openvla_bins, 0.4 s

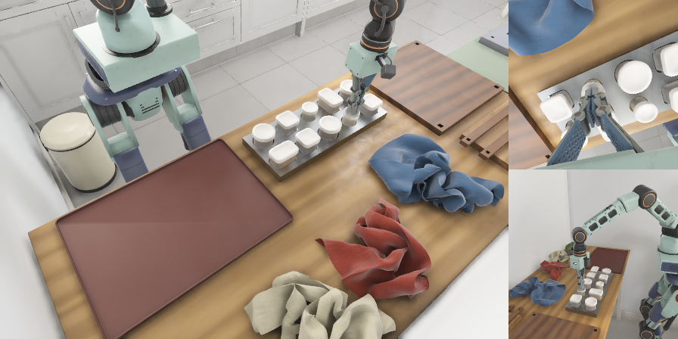R 266 -167 894, -2 62 78, -88 35 -30, 0. Base. Camera 669, 2 -62 -78

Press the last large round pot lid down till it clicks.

86 147 104 128 128 128 2 128 128 128
